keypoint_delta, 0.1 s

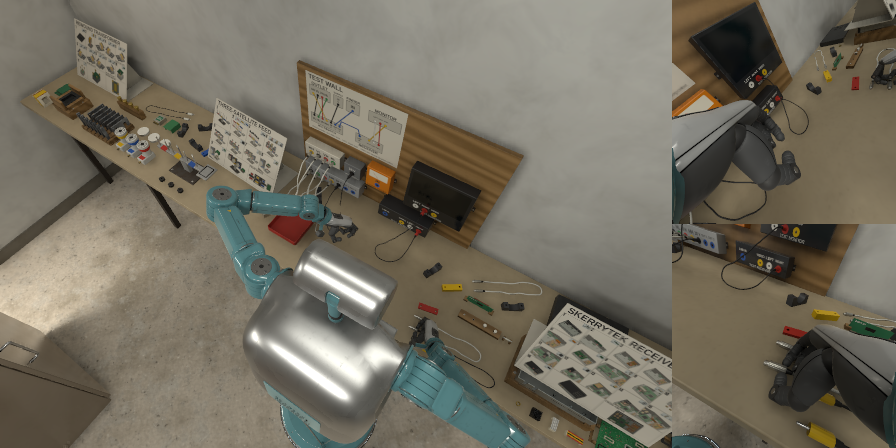R 305 1421 433, -39 89 23, 51 0 86, 4, tips 17 33 106, 18 61 108, 7 43 74. L 37 1235 718, 11 97 -23, -91 0 -41, 10, tips 17 -29 106, 17 -66 108, 7 -44 74. Base. Camera 1418, 0 84 54, 100 -1 0

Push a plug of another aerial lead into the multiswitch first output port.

R500501499502501505497501497t500501500i500495500m500500500 L500500500496500498504500502t500500500i500501500m500500500 B500500500
